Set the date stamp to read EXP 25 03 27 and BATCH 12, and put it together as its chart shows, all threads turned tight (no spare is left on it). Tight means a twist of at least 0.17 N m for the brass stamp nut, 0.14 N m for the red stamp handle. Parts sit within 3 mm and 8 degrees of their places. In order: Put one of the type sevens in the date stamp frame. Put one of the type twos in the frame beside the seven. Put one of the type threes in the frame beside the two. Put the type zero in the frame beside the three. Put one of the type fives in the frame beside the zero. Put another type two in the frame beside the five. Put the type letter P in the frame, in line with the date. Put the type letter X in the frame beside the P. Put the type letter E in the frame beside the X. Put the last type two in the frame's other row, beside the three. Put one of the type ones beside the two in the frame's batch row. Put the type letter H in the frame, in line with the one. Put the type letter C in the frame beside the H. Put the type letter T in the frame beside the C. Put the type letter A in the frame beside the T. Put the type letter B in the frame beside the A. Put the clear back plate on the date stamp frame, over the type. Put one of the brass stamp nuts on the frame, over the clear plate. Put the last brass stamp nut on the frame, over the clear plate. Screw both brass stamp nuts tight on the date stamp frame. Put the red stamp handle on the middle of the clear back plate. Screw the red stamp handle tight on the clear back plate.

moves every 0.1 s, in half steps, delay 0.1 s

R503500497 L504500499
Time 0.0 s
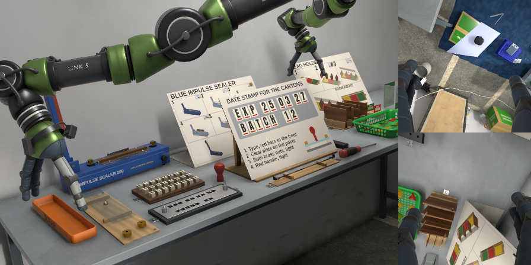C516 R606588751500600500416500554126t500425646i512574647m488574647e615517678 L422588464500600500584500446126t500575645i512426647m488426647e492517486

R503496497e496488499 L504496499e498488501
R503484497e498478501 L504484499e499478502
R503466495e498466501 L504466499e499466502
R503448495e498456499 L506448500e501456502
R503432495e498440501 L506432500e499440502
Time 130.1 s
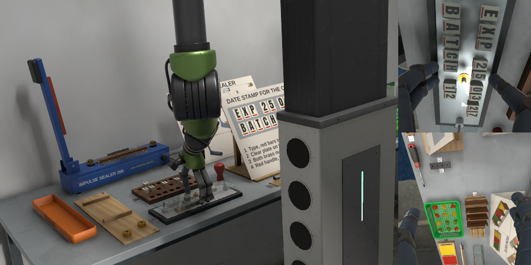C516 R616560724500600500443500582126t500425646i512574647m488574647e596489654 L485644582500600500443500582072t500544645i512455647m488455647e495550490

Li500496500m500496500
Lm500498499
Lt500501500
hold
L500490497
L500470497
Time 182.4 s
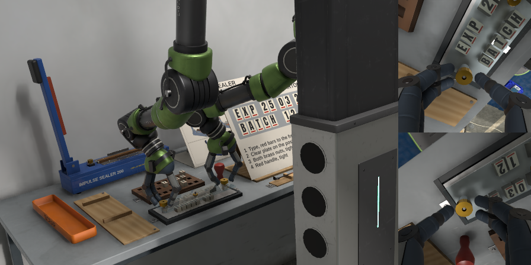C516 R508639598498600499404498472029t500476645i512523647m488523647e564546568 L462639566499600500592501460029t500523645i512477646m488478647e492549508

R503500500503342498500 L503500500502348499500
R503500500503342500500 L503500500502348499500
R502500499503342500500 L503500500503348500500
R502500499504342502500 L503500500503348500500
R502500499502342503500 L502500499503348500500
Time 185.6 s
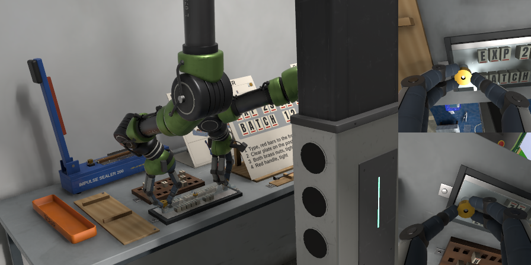C516 R508640598499600500444499417014t500484644i512515646m488515646e575549562 L463640566499600500595501532014t500516645i512484646m488486646e497550498

R500498497499644498500 L502498499499632498500
R500498497499644498500 L502498499497632500500
R500498497497644500500 L503498498497632500500
R500498497497644500500 L502498499497634500500
R500498497497630500500 L503498498497620500500
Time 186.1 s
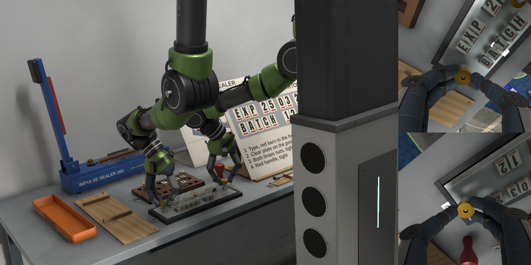C516 R508640598499600501400500496014t500484645i512514646m488515646e563546569 L462640565499600501586501448014t500516645i512484646m488486646e492549508

R500498497497592500500 L502498499497584500500
hold
L502500499498520501500
L502500499
hold
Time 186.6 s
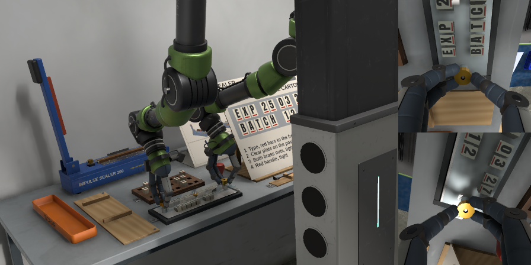C516 R508640598500600500414500551014t500484645i512514646m488515646e562545572 L462639565501600500548500412014t500516645i512484646m488485646e492549511

hold
R499500498500520500500t500514495i500491497m500489496 L502500499501520502500t500487495i500511496m500511496
R499500498500540500500t500519491i500486495m500485494 L502500499501540502500t500481492i500516494m500515494
R499500498500556500500t500520490i500485494m500484493 L502500499501558502500t500481491m500516493
R500500497500564500500 L502500499498568501500i500516493
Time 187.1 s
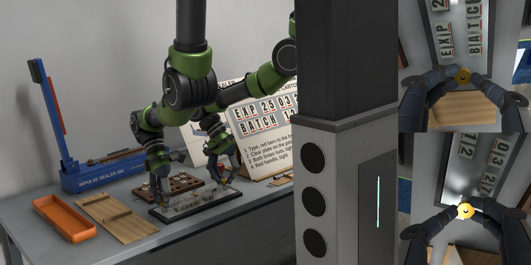C516 R508640598500600500419500558013t500484645i512514646m488514646e562545573 L462639565500600500540500408013t500515644i512485646m488485646e492549511

R500500497500566503500t500520491 L502500499498570501500
R500498497500568503500 L502498499498572501500
R500498497498568501500 L502498499501572502500
R499498498500568500500 L502500499501572502500
R499498498500570500500 L503500500501572502500
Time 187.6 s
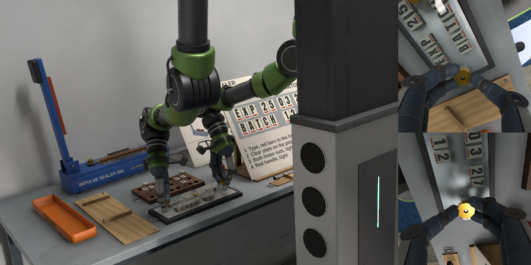C516 R508640598500600500450500587013t500484644i512514646m488514646e566546573 L462639565500600500497500400013t500515644i512485646m488486646e494549510

R499498498500570500500 L503500500500572503500
R499500498498570501500 L503500500500572503500
R499500498498568501500 L502500499501572502500
R499500498501568502500 L502500499500572500500
R499498498501568502500 L502500499500572500500
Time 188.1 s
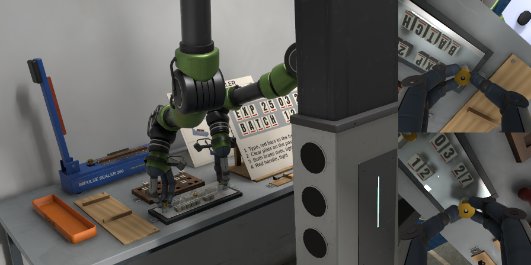C516 R508640598501600500493500600013t500485644i512514646m488515646e571547571 L462639565500600500453500412012t500515644i512485646m488486645e497550506

R499498498501568502500 L502500499501572502500
R499498498498566501500 L502500499501570502500
R500498500498556501500 L502498499501558502500
R502498499500542500500 L502498499501546502500
R502500499501532502500 L502500499501534502500
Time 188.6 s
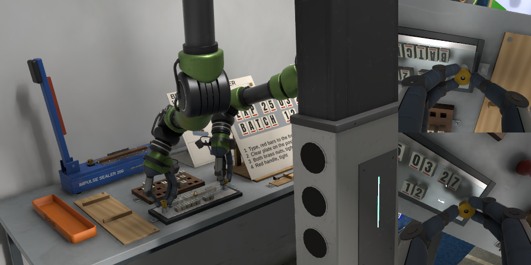C516 R508640598500600500536500593013t500485644i512514646m488515646e578549568 L462639565501600500419500441013t500515644i512485646m488486645e499550500

R502502499500494500500 L502502499500492500500
L502502499500484500500
hold
R502500499500492500500
hold
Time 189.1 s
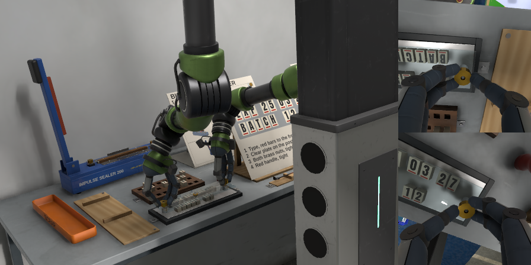C516 R508640598500600500539500592013t500485644i512514646m488515646e578549567 L462640565501600499417500444012t500515644i512485646m488486645e499550500

hold
R502500499500520500500
R502500499500540500500
R502500499500560500500
R502500499500568500500
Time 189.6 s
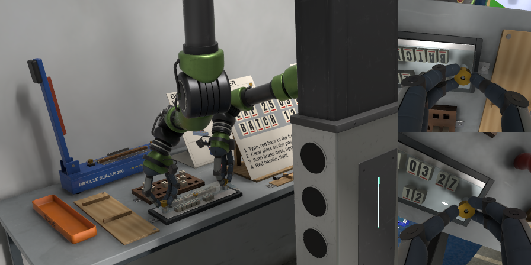C516 R507640598501600500544500590013t500485644i512514646m488515646e579549567 L462640565501600499418500443012t500515644i512485646m488486645e499550500

R502500499500570500500m500482492
R502500499501568502500
R502500499500490500500 L502502499500500500500
hold
hold
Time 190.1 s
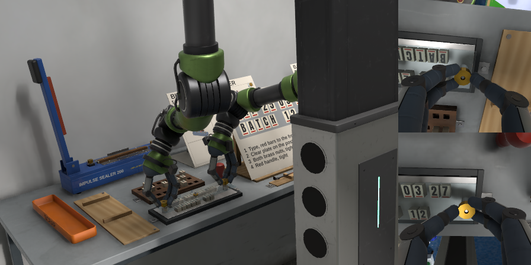C516 R508640598501600500574499567013t500485644i512513646m488516646e584550563 L462640565501600499418500443012t500515644i512485646m488486645e499550500

hold
hold
hold
R502500499500520500500 L502500499501522502500
R502500499500538500500 L502500499500540500500
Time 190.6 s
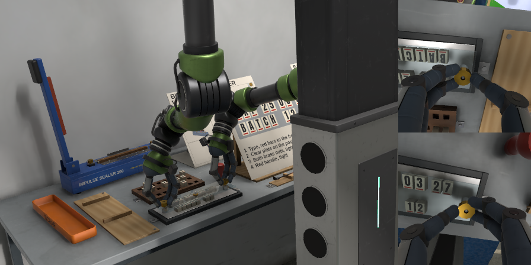C516 R508640598501600500563500578012t500485644i512513646m488515646e582550564 L462640565501600499418500443012t500515644i512485645m488486645e499550500

R502500499501538502500 L502500499500540500500
R502500499501526502500
L500500497501514502500
hold
hold
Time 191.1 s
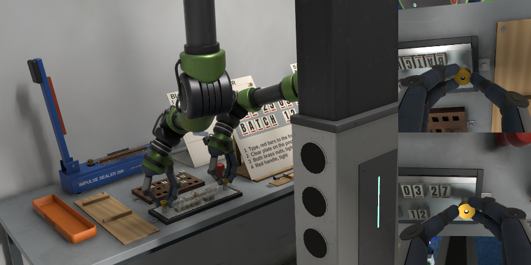C516 R508640598501600500575500566013t500485644i512513646m488516646e585550562 L462640566501600499409500458013t500515644i512484646m488486645e500551498

R500500500500502500500
hold
L502502499500500500500
hold
hold
Rt500519492i500487495m500481492
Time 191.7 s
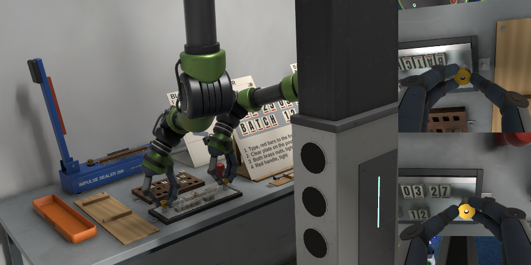C516 R508640598501600500576500565013t500485644i512513646m488516646e585550563 L462640566501600499409500458013t500515644i512484646m488486645e500551497

L502502499500500500500
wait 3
Rt500518492i500488495m500482492 Lt500483492m500514494
Rt500509497i500494498m500491497 Lt500492497i500508497m500507498
Rt500499500i500501500m500500501 Lt500501500i500500501m500500501
Rt500498500i500502500m500501500 Lt500501500i500498500m500498500
Rt500498500i500503500m500502500 Lt500502500i500497500m500497500
Rt500497500i500504500m500503499 Lt500503500i500497500m500496500
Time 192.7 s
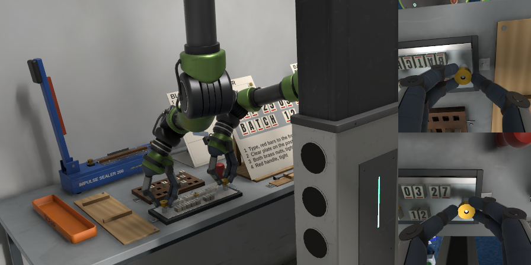C516 R507640598501600500576500565017t500482645i512514646m488518647e584550563 L462640566501600499409500458016t500517645i512483646m488485646e500551498

Rt500491500i500511500m500508499 Lt500509500i500491500m500490500
Rt500490500i500511500m500511499 Lt500510500m500487500
Rm500507500 Lm500490500
Rt500497501 Li500497500m500496500
L500500500t500502501m500500501
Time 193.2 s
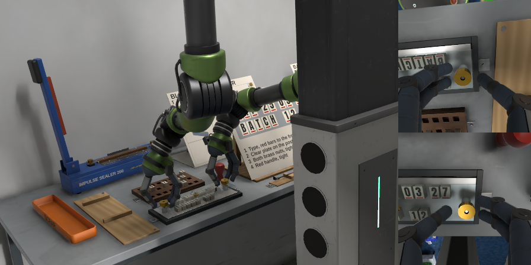C516 R507640598501600500576500565037t500472645i512526646m488528646e584550563 L462640565501600499409500458037t500527645i512474646m488472646e500551498

R502488499 L502486499500502500500
R502468499i500501501 L500466497
R502448499 L502448496
R502436496 L503436498501502502500
R502446496 L503444498
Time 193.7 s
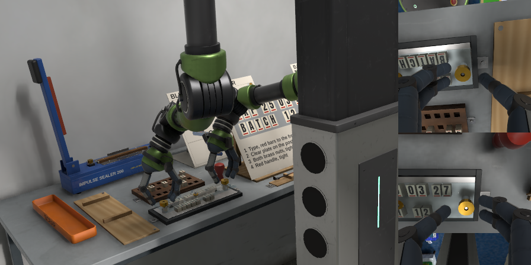C516 R507636598501600500576500565040t500471646i512528647m488528646e586550562 L462636565501600499409500459040t500529646i512473646m488472647e500551496

R503464498
L500482500
hold
hold
hold
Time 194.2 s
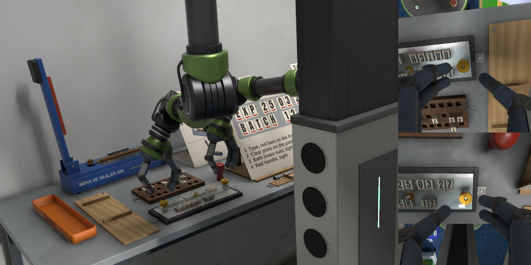C516 R508629598501600500576500565040t500471646i512528647m488528646e588551560 L462629565501600499408500460040t500529646i512473646m488472647e501551493

R502500499501496502500t500499500 L499502496500498500500
R500490500504480505500t500494500i500505500m500505501 L484502482500492500500
R501478504508456507500 L464502467500482500500
R499472511513426510500t500496500 L443502450500474500500
R496472518516404510500m500502500 L430502440500468500500
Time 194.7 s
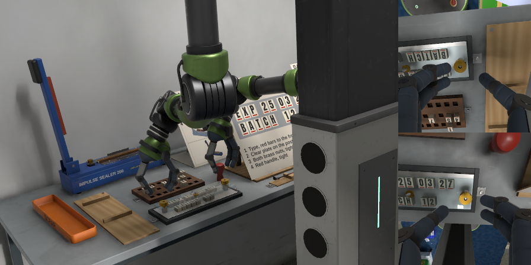C516 R508627598499600501571500571047t500467646i512531647m488531647e588551560 L460629564501600499410500457040t500529646i512473646m488472647e501551493

R492480522519386508500 L423502431500464500500
R490488523519378505500 L422502426500462500500
R490498523522374503500 L422502424500462500500
R489502521522374503500 L426500421498462501500
R489506521524372502500 L427500420498462501500
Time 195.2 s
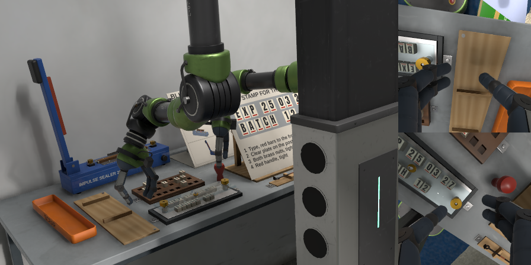C516 R506624602489599510508491599050t500466646i512533647m488533647e582550565 L446629552502600500422501438040t500529646i512473646m488472647e502551492

R489508521524372502500 L430500417500462503500
R489508521523372500500 L437500422500464503500
R489508521522372498500 L446502431498468501500
R488504520520372497500 L463502450498478501500
R488504520519370492500
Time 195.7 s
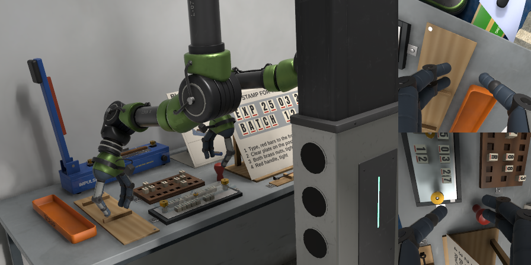C516 R503625607478597512433476570050t500466646i512533647m488533647e575549568 L433629537502600500439501421040t500529646i512473646m488472647e502551493

R488502520517370489500
R489502521517370486500 L499500496
R492502522516372485500
R491500525516372482500
R491500525517372479500
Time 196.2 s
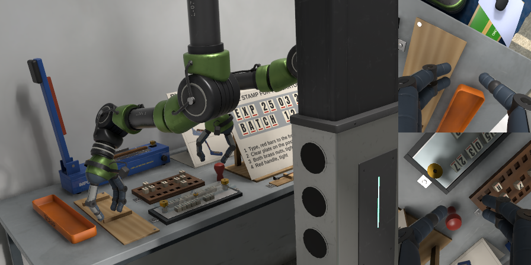C516 R501625611477597503403477493050t500466646i512533647m488533647e571548569 L430629533501600500443500418040t500529646i512473646m488472647e502551493

R494500528516372478500
R499500531516376475500
R506500536517384474500
R513500543516396472500
R523502548515412473500
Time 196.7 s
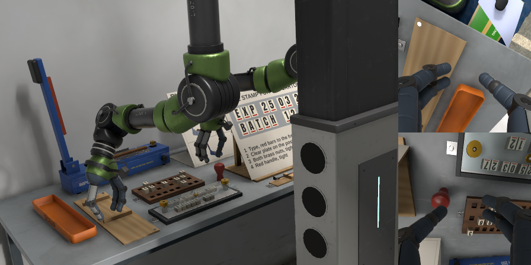C516 R499625617491600499438493422050t500466646i512533647m488533647e569548568 L430629533501600500443500418040t500529646i512473646m488472647e502551493

R530502548510434477500
R532504544506456482500
R523502530504474489500
R515502516
hold
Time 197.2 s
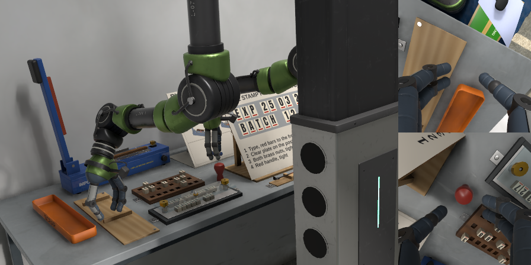C516 R504625625505600504477505403050t500466646i512533647m488533647e571548568 L430629533501600500443500418040t500529646i512473646m488472647e502551493

hold
hold
hold
R502512499
R500524497
R500538497
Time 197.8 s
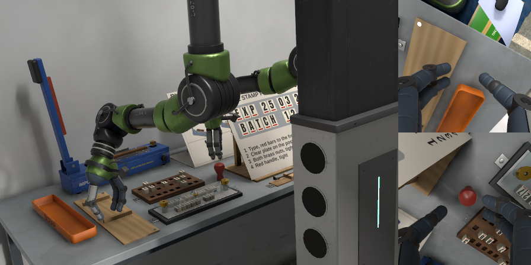C516 R505626626506600504479506402050t500466646i512533647m488533647e572548568 L430629533501600500443500418040t500529646i512473646m488472647e502551493

R500546497
R500550497
R500550497
R503544498
R502536499
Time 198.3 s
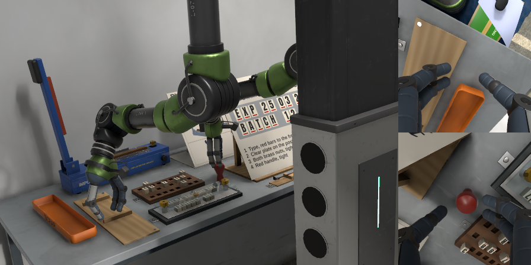C516 R505634626506600504479506402050t500466646i512533647m488533647e569547569 L430629533501600500443500418040t500529646i512473646m488472647e502551493

hold
R502514499
hold
hold
hold
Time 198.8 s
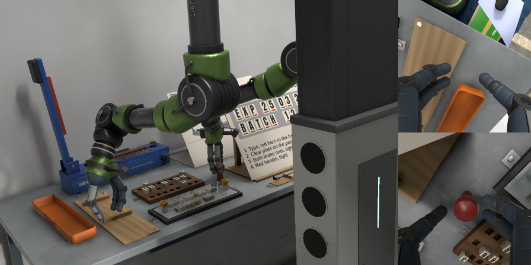C516 R505638626506600504479506402050t500466646i512533647m488533647e567547570 L430629533501600500443500418040t500529646i512473646m488472647e502551493

hold
Rt500505500i500494500m500495500
R503500500
Rt500506500i500494500m500494500
Rt500506500i500494500m500494500
Rt500506500i500494500m500494500
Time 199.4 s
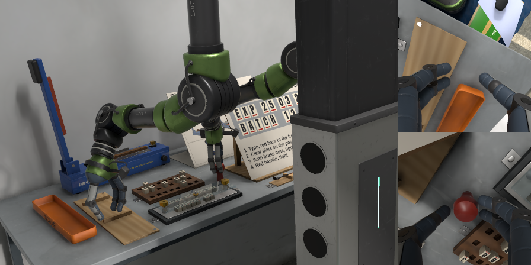C516 R505638626506600505479506402039t500472646i512527647m488528647e567547570 L430629533501600500443500418040t500529646i512473646m488472647e502551493

Rt500506500i500494500m500494500
Rt500501500i500499500m500494500
Rt500502499i500498499m500499499
Rt500506498i500495498m500497499
Rt500510497i500493498m500495498
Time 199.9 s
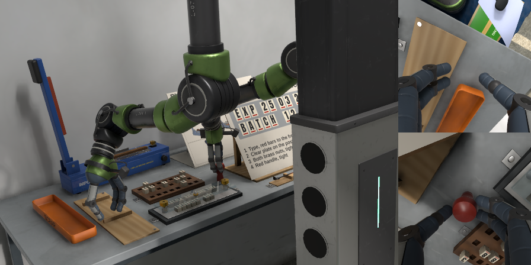C516 R505638626506600505479506402032t500475646i512524647m488523647e567547570 L430629533501600500443500418040t500529646i512473646m488472647e502551493

R502496499i500493498m500494498
R503490498
R503476498i500492498
R503460498
R502456499
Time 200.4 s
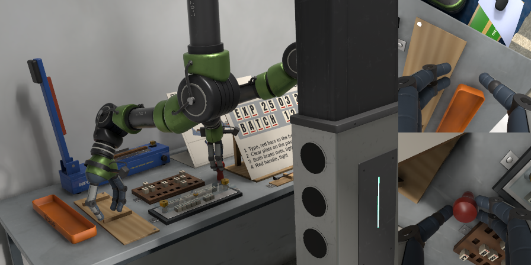C516 R505636626506600504479506402029t500476645i512523647m488522646e568547570 L430629533501600500443500418040t500529646i512473646m488472647e502551493

hold
R502484499
hold
hold
hold
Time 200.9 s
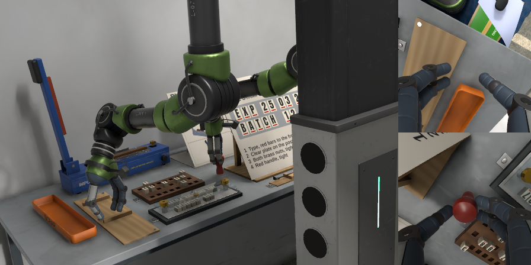C516 R505631626506600504479506402029t500476645i512523647m488522646e570548568 L430629533501600500443500418040t500529646i512473646m488472647e502551493

R497488492497490505500
R492476486493478513500
R485462474489462521500
R480454465487448528500
R479452453492436529500
R478454443503428526500t500509497
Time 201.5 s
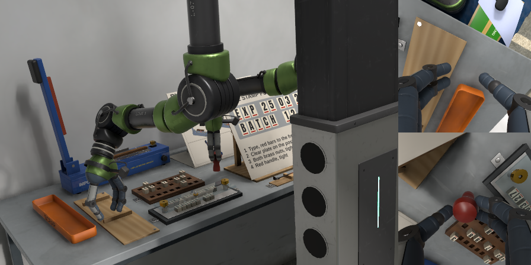C516 R503626623497600500494500400029t500476645i512523647m488522646e577549565 L430629533501600500443500418040t500529646i512473646m488472647e502551493

R477460432510424520500t500510497m500494498
R474468418515420513500
R468474403513420513500
R463482391510422515500
R460490384505428519500
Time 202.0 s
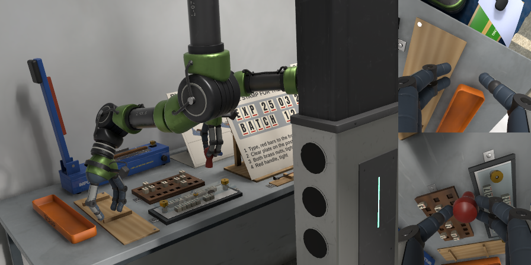C516 R497619610485599499543505410029t500476645i512523647m488522646e590551558 L430629533501600500443500418040t500529646i512473646m488472647e502551493

R456498382503434520500
R456506392509440511500
R459514408518446496500
R466518430523454484500
R473518450524462479500
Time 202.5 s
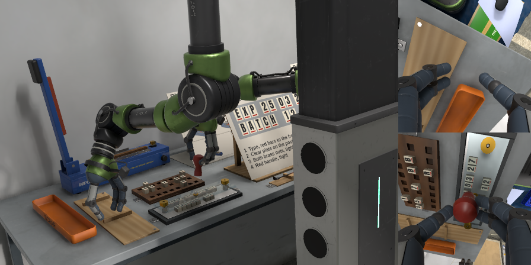C516 R489618589479598497576515437029t500476645i512523647m488522646e596550556 L430629533501600500443500418040t500529646i512473646m488472647e502551493

R481518466522470480500
R489520476518478484500
R495522487511486489500
R499522493
R502522496
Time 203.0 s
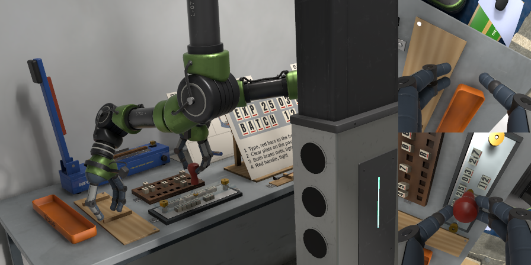C516 R485621582490599508589512455029t500476645i512523647m488522646e590551558 L430629533501600500443500418040t500529646i512473646m488472647e502551493

R502518499
hold
hold
hold
hold
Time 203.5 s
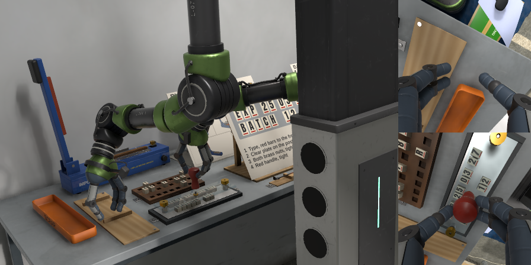C516 R485625582492599508589511456029t500476645i512523647m488522646e589551558 L430629533501600500443500418040t500529646i512473646m488472647e502551493

R502502499
R502506499
R502510499
R499512498
R502514499
R502514499
R502514499
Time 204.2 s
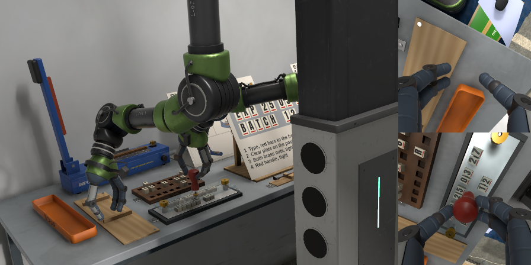C516 R485626582491599508589511456029t500476645i512523647m488522646e588551558 L430629533501600500443500418040t500529646i512473646m488472647e502551493

R502514499
R502514499
hold
hold
hold
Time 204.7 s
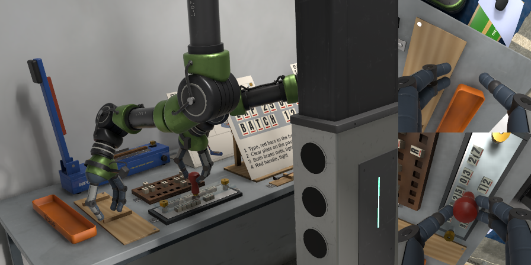C516 R485628582492599508589511456029t500477645i512523647m488522646e587551558 L430629533501600500443500418040t500529646i512473646m488472647e502551493

hold
Rt500505499i500496499m500497499
Rt500501500i500499500m500499500
Rt500498500i500501500m500501500
Rt500497500i500503500m500503500
Rt500496500i500504500m500504500
Rt500492500i500508500m500508500
hold
Rt500495500
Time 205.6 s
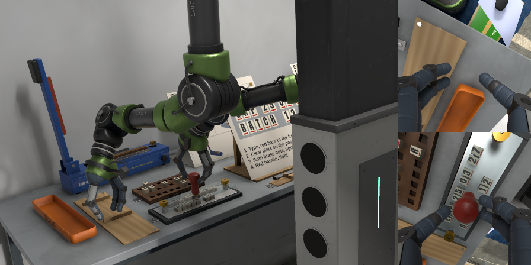C516 R485629582492599508589511456043t500469645i512530647m488529646e587551558 L430629533501600500443500418040t500529646i512473646m488472647e502551493

hold
Rm500501500
R501500502496500495500
R500498503487500487500
R500496503484498482500
R498496501486498485500
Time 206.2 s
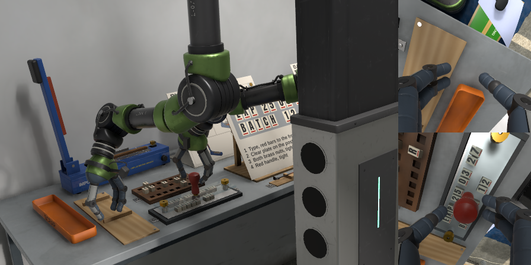C516 R485628582495600505589507456049t500466645i512533647m488532646e586550558 L430629533501600500443500418040t500529646i512473646m488472647e502551493

hold
hold
hold
hold
hold
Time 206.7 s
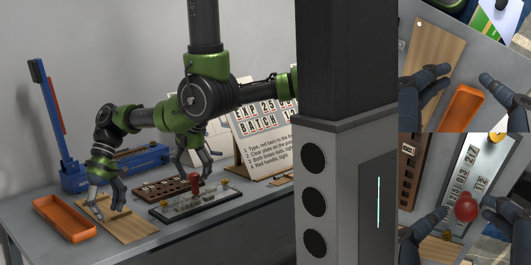C516 R485628582500600500590500456049t500466645i512533647m488532646e583550559 L430629533501600500443500418040t500529646i512473646m488472647e502551493

Rt500505500i500494499m500495500
R503500498498500501500
Rt500505500
Rt500505500i500495500m500495500
Rt500505500m500495500
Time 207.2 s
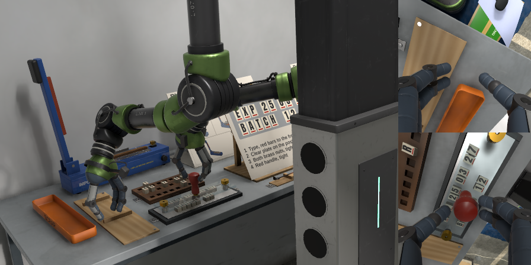C516 R485628582500600500590500456039t500471645i512527646m488528646e583550559 L430629533501600500443500418040t500529646i512473646m488472647e502551493

R502502499500506500500t500505500i500496500
R503502498499536498500t500505500i500496500m500496500
R503502500499570498500t500499500i500496500m500495500
R503502500500604500500t500503499i500499500m500499500
R503504500502630499500t500509497i500496499m500497499
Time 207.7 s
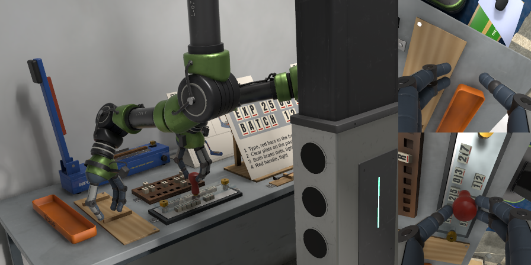C516 R485628582501600499580499440032t500474646i512523647m488522647e582550559 L430629533501600500443500418040t500529646i512473646m488472647e502551493

R501502502503646500500t500515496i500494498m500494498
R501502502503656500500t500516495i500492497m500492497
R503500500503660500500
R504500499502660499500t500514496
R504500499502660499500t500513496
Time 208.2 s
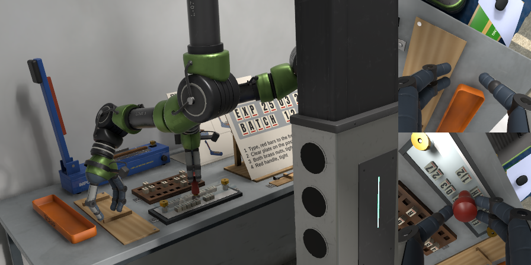C516 R485628582499600499497499400029t500476645i512523646m488522646e570548559 L430629533501600500443500418040t500529646i512473646m488472647e502551493

R504500499500660497500
R503500498500662497500
R503500498499662496500
R505500496498660497500
R505500496498660497500
